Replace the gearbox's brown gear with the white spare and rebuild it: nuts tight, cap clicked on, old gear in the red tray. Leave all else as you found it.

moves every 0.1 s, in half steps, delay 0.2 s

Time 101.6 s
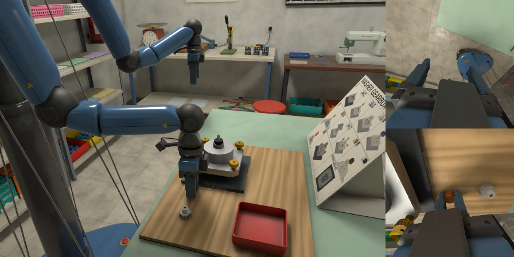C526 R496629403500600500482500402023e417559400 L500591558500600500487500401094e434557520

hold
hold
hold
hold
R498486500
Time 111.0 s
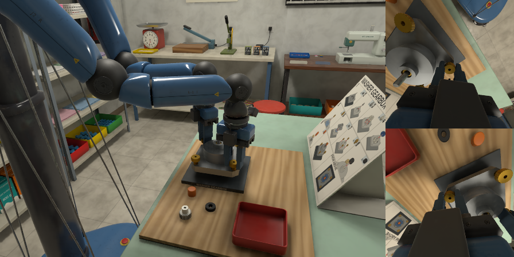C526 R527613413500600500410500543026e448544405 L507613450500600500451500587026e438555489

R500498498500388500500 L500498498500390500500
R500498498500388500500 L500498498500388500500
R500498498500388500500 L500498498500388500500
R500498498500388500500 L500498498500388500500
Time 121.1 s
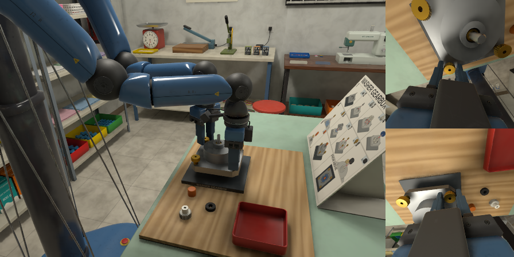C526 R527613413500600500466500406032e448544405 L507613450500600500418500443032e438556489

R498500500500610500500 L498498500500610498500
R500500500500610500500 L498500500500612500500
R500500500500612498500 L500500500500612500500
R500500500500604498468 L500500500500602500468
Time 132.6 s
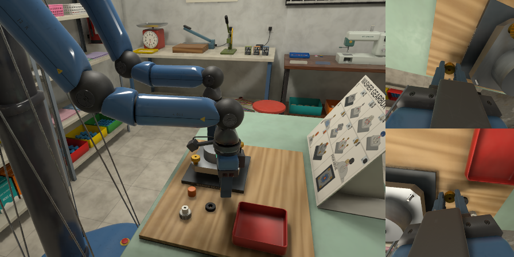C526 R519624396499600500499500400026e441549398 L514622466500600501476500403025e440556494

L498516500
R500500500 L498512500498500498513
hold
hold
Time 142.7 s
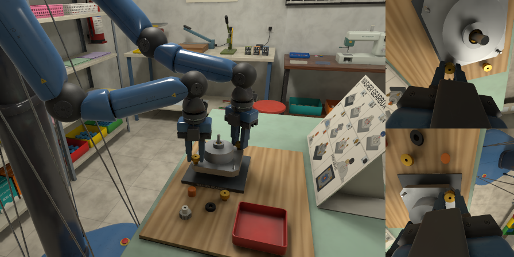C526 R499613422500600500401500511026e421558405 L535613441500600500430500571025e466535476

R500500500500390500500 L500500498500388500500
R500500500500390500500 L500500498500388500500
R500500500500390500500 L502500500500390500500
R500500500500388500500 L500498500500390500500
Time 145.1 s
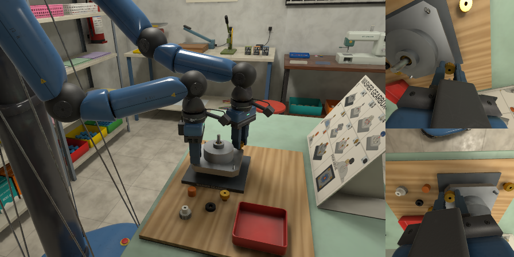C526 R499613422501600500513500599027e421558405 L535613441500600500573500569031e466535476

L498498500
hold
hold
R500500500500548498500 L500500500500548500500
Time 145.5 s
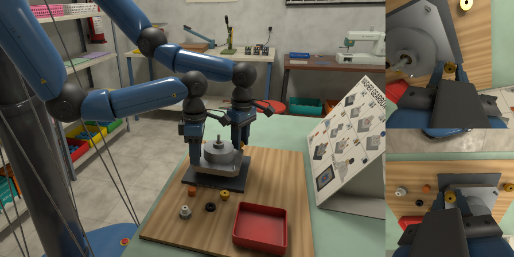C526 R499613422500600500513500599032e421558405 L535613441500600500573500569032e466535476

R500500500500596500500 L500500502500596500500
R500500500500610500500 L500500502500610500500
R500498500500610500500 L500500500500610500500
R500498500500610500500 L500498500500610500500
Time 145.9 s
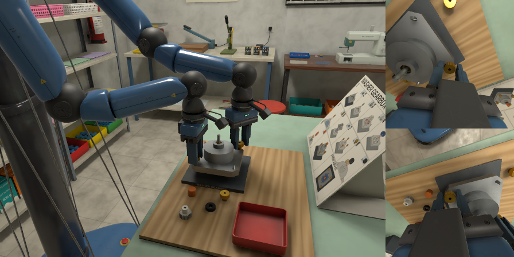C526 R499613422500600500547500588032e421558405 L535613441500600500592500538032e466535476

R500500500500610500500 L500498500500610500500
R500500500500612500500 L500500500500612500500
R500500500500612500500 L500500500500612500500
R500500500500612500500 L500500500500612500500
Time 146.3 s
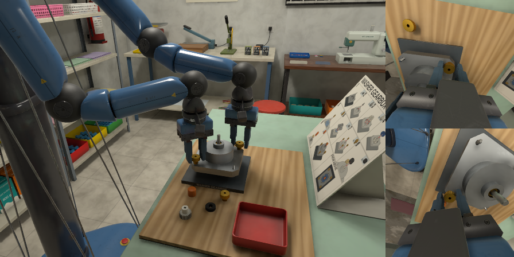C526 R499613422500600500597500523032e421558405 L535613441500600500590500456032e466535476

R500500502500610500500 L498500500500610500500
R498498502500610500500 L498498500500610500500
R498498500500612500500 L500498500500612500500
R500500498500610500500 L500500500500610500500
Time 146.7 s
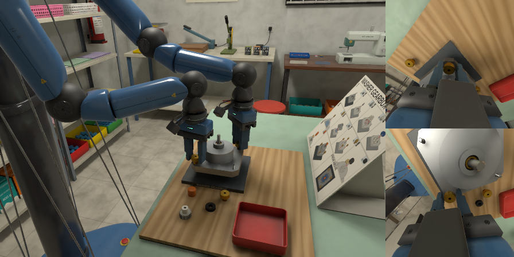C526 R499613422500600500581500441032e421558405 L535613441500600500526500403032e466535476

R500500500500610500500 L500500500500610500500
R500500500500612500500 L500500500500612500500
R500500500502612500500 L500498500500612500500
R500498500502610500500 L500498500500610500500
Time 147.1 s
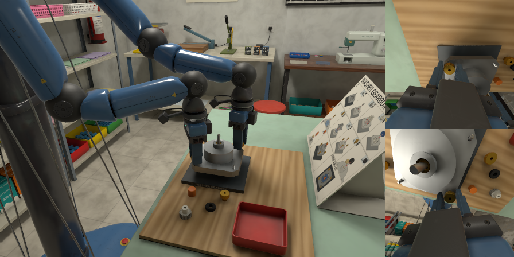C526 R499613422500600500509500400032e421558405 L535613441500600500444500417032e466535476

R498498500500610500500 L500500500500610500500
R500500500500610500500 L498500500500612498500
R500500500500612500500 L498500500500612498500
R500498500500612500500 L498500500500610500500
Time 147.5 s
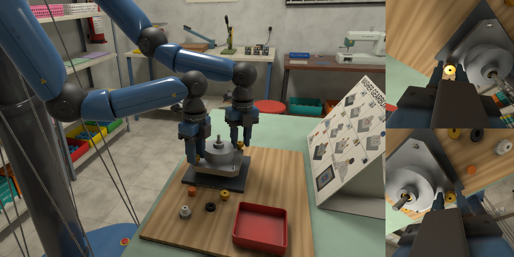C526 R499613422500600500430500428032e421558405 L535613441500600500401500488032e467535476

R500500500500602500468 L502498500500602500468
R500500500500562500500 L500498500500564500500
R500500500500522500500
hold
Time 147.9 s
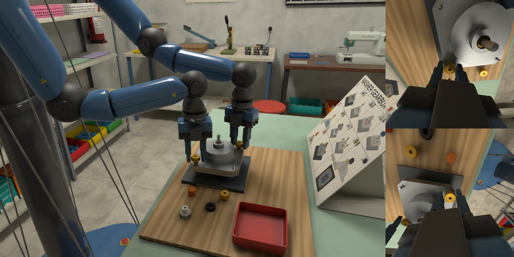C526 R499613422500600500400500503032e421558405 L535613441500600500425500566032e466535476

hold
hold
R500498500500492498500 L500500500500492498500
R500498500500452498500 L500500500500454498500
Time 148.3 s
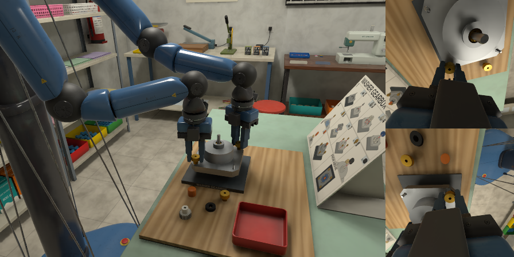C526 R499613422500600500401500513026e421558405 L535613441499600500431500573024e466535476

R500498500500410500500 L500500500500410500500
R500498500500392500500 L500500498500392500500
R500498500500390500500 L502500498500390500500
R500498500500388500500 L502500498500388500500
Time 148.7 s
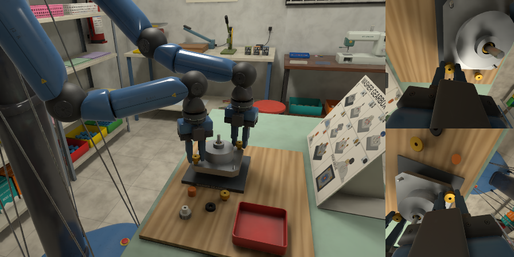C526 R499613422500600500406500467026e421558405 L535613441500600500406500534024e466535476

R500498502500388500500 L502500500500388500500
R500498502500390500500 L502500500500390500500
R500498500500390500500 L502500498500390500500
R500498500500388500500 L502500498500388500500
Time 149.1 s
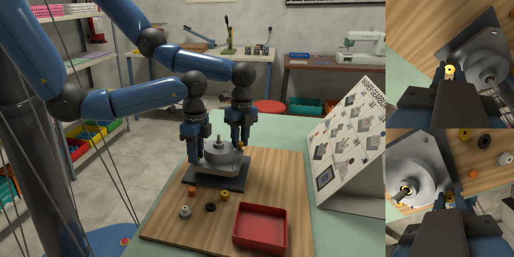C526 R499613422500600500463500407026e421558405 L535613441500600500413500451024e466535476

R500498500500388500500 L502500500500388500500
R500498500500390500500 L502500500500390500500
R500498500500390500500 L502500500500390500500
R500498500500390500500 L502500500500390500500
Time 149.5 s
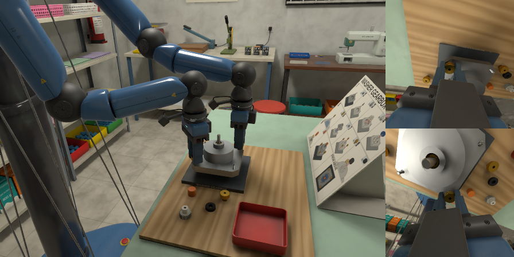C526 R499613422500600500546500411026e421558405 L535613441500600500480500402024e466535476

R500498500500388500500 L502500500500388500500
R500498500500388500500 L502500500500388500500
R500498500500390500500 L502500500500388500500
R500498500500390500500 L502500500500390500500
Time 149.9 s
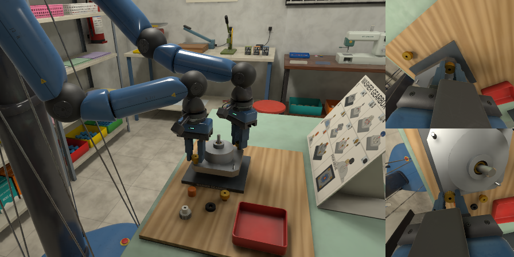C526 R499613422500600500597500477026e421558405 L535613441500600500561500421024e466535476

R500498500500388500500 L502500500500390500500
R500498500500388500500 L502500500500388500500
R500498500500388500500 L502500500500388500500
R500498500500388500500 L502500500500388500500
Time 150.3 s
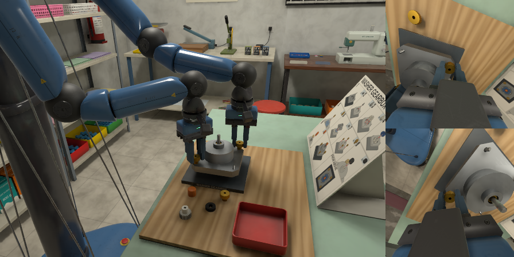C526 R499613422500600500581500558026e421558405 L535613441500600500600500493024e466535476

R500498500500398500510 L500500500500396500510
R500498500500436500506 L500500500500436500508
hold
hold
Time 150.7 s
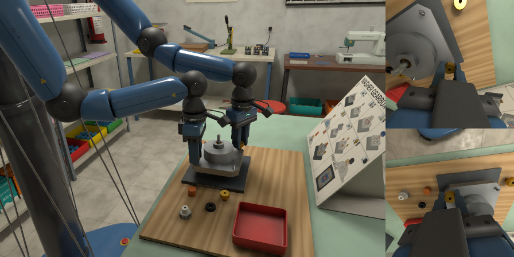C526 R499613422500600500517500599026e421558405 L535613441500600500575500566024e466535476

L500500500500500500500
hold
R500500500500508500500 L500500502500508500500
R500500500500546500500 L500500502500548500500
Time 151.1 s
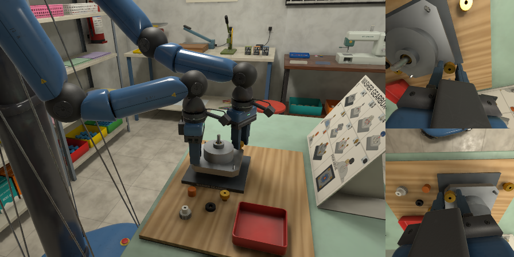C526 R499613422500600500513500599032e421558405 L535613441500600500573500569032e467535476

R500500500500590500500 L500498500500590500500
R498500500500608500500 L498498500500608500500
R498500500500610500500 L498500500500610500500
R500500500500610500500 L500500500500610500500
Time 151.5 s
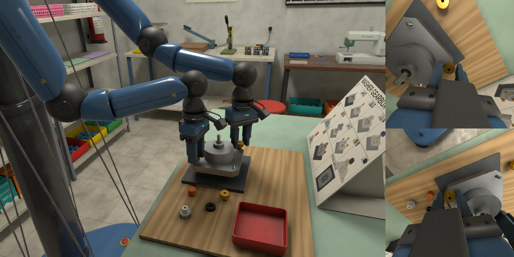C526 R499613422500600500556500583032e421558405 L535613441500600500596500529032e467535476

R500500500500612500500 L500498500500612500500
R500498500500612500500 L500500500500612500500
R500498502500610502500 L500500500500610500500
R500500502500610502500 L500498500500610500500
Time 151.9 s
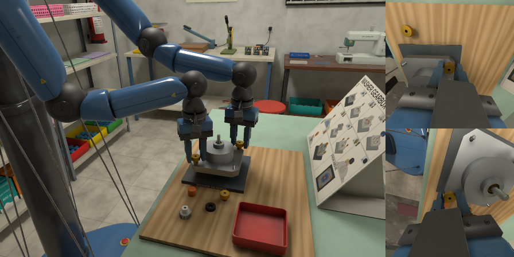C526 R499613422500600500599500512032e421558405 L535613441500600501584500446032e466535476

R498500500500610500500 L498500500500610500500
R498500500500612500500 L498500500500610500500
R500500500500612500500 L500498500500612500500
R500498500500610500500 L500498500500612500500
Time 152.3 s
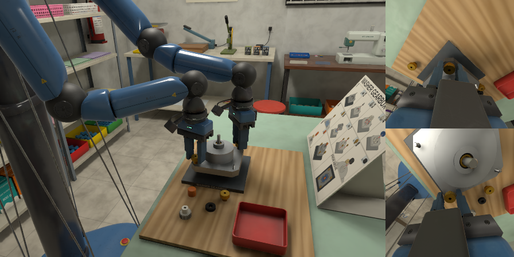C526 R499613422500600500574500433032e421558405 L535613441500600500515500401032e466535476

R500498500500610500500 L500500500500610500500
R500500500500610500500 L500500500500610500500
R500500500500612500500 L500498500500612500500
R500500500500612500500 L500498500500612500500
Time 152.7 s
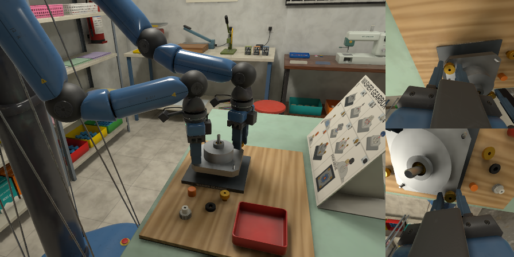C526 R499613422500600500498500400032e421558405 L535613441500600500435500424032e466535476

R498498500500610500500 L500500500500610500500
R498498500500610500500 L500500500500610500500
R500500500500610500500 L500500500500610498500
R500500500500612500500 L498500500500612498500
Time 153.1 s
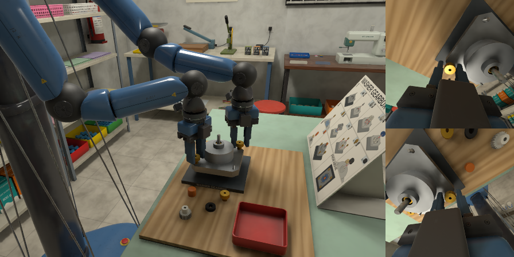C526 R499613422500600500423500436032e421558405 L535613441500600500400500499032e466535476

R500500500500604500468 L498500500502604500468
R500500500500564500500 L500498500500564500500
hold
L498500500500502500500
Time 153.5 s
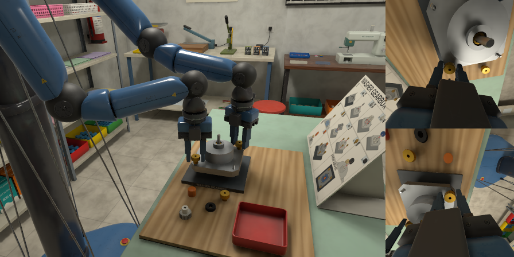C526 R499613422500600500400500509031e421558405 L535613441500600500429500570032e466535476

hold
hold
hold
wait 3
R500498500500454498500 L500500500500452500500
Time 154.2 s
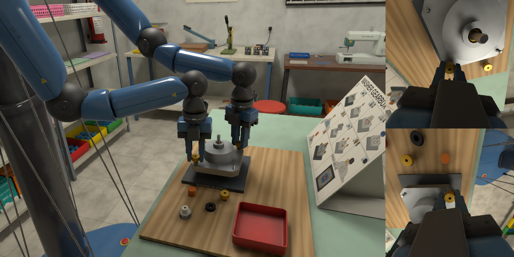C526 R499613422500600500401500513026e421558405 L535613441500600500431500573024e466535477

R500498500500406500500 L500500500500404500500
R500498500500390500500 L500500498500390500500
R500498500500388500500 L500500498500390500500
R500498500500388500500 L502500498500390500500
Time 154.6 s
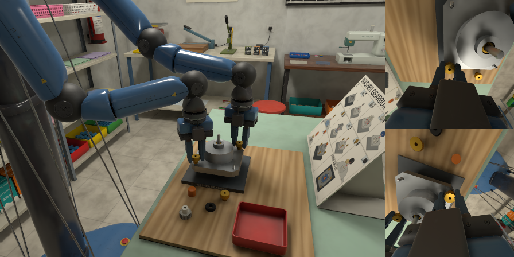C526 R499613422500600500406500467026e421558405 L535613441500600500406500534024e466535477

R500498500502390500500 L502500498500388500500
R500498500500390500500 L502500498500388500500
R500498500500388500500 L502500498500390500500
R500498500500388500500 L502500500500390500500
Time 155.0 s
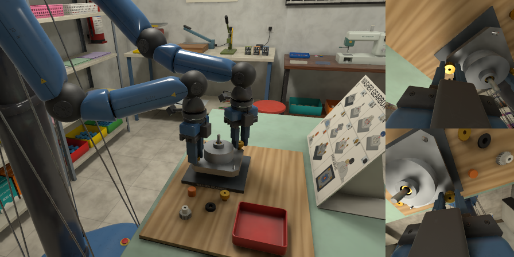C526 R499613422500600500463500407026e421558405 L535613441500600500413500451024e466535476

R500498500500390500500 L502500500500390500500
R500498500500388500500 L502500500500388500500
R500498500500390500500 L502500500498388500500
R500498502500388500500 L502500500498388500500
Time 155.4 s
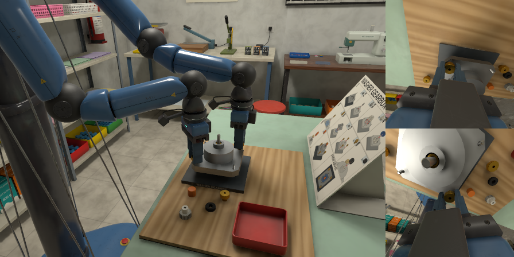C526 R499613422500600500546500411026e421558405 L535613441500600500479500402024e466535476

R500498502500388500500 L502500500500390500500
R500498502500390500500 L502500500500390500500
R500498502500390500500 L502500500498388500500
R500498502500388500500 L502500500500388500500
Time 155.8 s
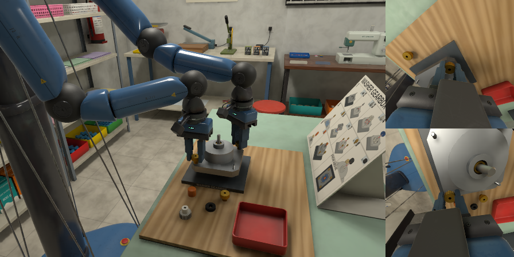C526 R499613422500600500597500477026e421558405 L535613441500600501560501420024e466535476

R500498502500388500500 L502500500500388500500
R500498502500388500500 L502500500500388498500
R500498502500390500500 L502500502500390498500
R500500500500390500500 L502500502500390500500
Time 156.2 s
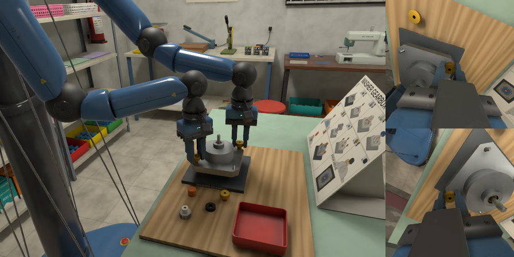C526 R499613422500600500581500558026e421558405 L535613441500600500600501494024e466535476

R500498500500396500500 L500498500500396500500
R500494500500436500500 L500494500500436498500
R498492500500478500500 L500490500
R498494500 L500492500500496500500
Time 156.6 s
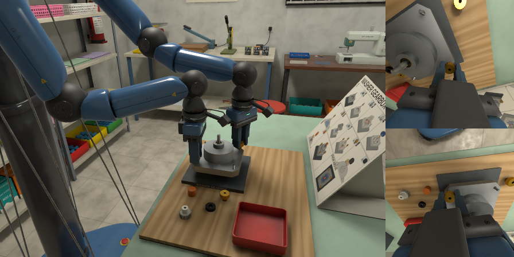C526 R499612422500600500517500599026e421558405 L535613441500600500575500566024e467535476

hold
R500498500
hold
hold
hold
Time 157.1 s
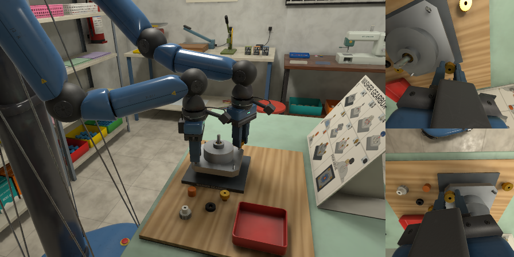C526 R499612422500600500513500599026e421558405 L535612441500600500572500569024e466535476

hold
R500490500 L498490500
R500480500500504500500 L498480500500504500500
R500476500500524500500 L500476500500522500500
R498478498500550500500 L500476502500544500500
R493484493500580500500 L499482506500570500500
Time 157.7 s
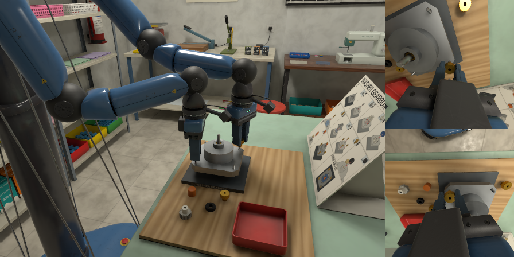C526 R499609422500600500514500599026e421558405 L535609441500600500573500568024e465536477

R489490485500602500500 L499488512500588500500
R484498473500612500500 L500494518500596500500
R479508464500614500500 L500500524500598500500
R474514456500614500500 L501508530500600500500
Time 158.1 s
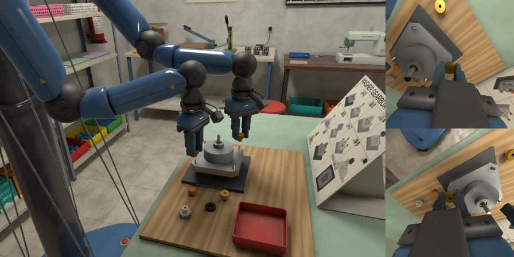C526 R498606420500600500566500575026e420558404 L535606442500600500597500524024e464537478

R472518452500614500500 L501516534500600500500
R472524452500612502500 L501522534502598500500
R471528450500612502500 L501528534502598500500
R471530450498612500500 L501532532500598500500
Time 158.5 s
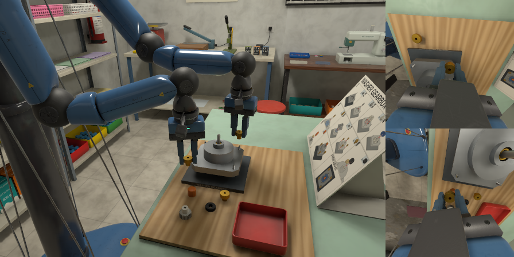C526 R493609411500600500600500497026e414560401 L536607449500600500587500450024e463540481

R472532452498614500500 L501534532500600500500
R474534460500614500500 L501536530500600500500
R479532468500610500500 L500536524500594500500
R486530477498588500500 L499534516500576498500
